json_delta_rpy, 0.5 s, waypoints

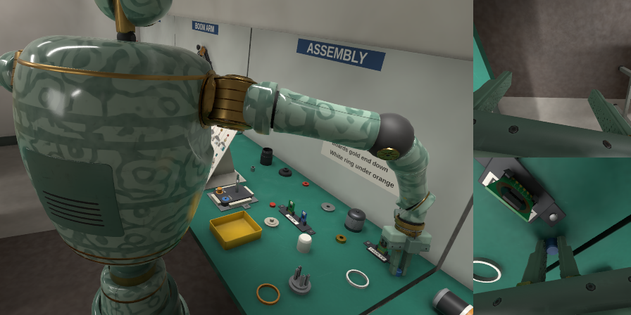R 177 -712 16, -20 -4 -98, 25 -97 -1, 17. L 401 400 180, 0 1 -100, -42 91 1, 110. Base. Camera -535 -384 623, 88 19 -44, 25 -97 8

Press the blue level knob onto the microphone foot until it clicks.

{"right": {"position": {"x": -0.2, "y": 0.2, "z": 40.6}, "rotation": {"roll": 0.0, "pitch": 0.0, "yaw": 3.1}, "grip": 0.07}, "left": {"position": {"x": -0.1, "y": 0.2, "z": -0.1}}}
